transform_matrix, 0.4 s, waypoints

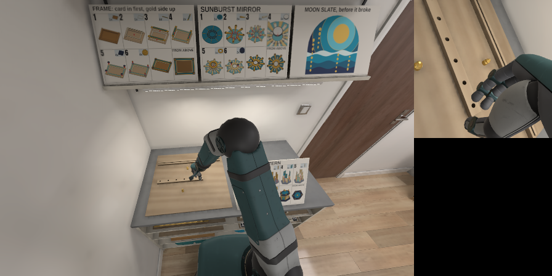R 487 230 956, -13 -17 -98, 81 55 -21, 21, tips 15 29 124, 24 65 125, 6 65 125. Base. Camera 23 174 1706, 74 1 -68, 1 -100 0
matrix: -0.573 0.809 -0.134 0.487 0.817 0.550 -0.171 0.230 -0.065 -0.207 -0.976 0.956; gripper: 0.021; thumb: 0.015 0.029 0.124; index: 0.024 0.065 0.125; middle: 0.006 0.065 0.125
base: 0.000 0.000 0.000

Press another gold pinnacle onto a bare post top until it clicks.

matrix: -0.717 0.685 -0.126 0.453 0.695 0.689 -0.207 0.335 -0.055 -0.236 -0.970 0.903
